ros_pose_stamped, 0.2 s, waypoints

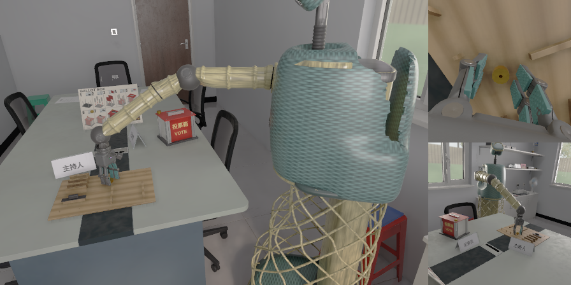R 955 41 31, -1 -1 -100, 13 99 -1, 53. Base. Camera 115 1123 780, 25 -88 -41, -97 -26 -3
pose: {position: {x: 0.9549, y: 0.0409, z: 0.0311}, orientation: {x: -0.067, y: -0.998, z: 0.005, w: 0.007}}
gripper: {position: 0.0527}
base: {forward: 0.0000, left: 0.0000, turn_left: 0.000}

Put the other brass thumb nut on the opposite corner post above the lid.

pose: {position: {x: 0.9548, y: 0.0411, z: 0.0291}, orientation: {x: -0.067, y: -0.998, z: 0.004, w: 0.006}}
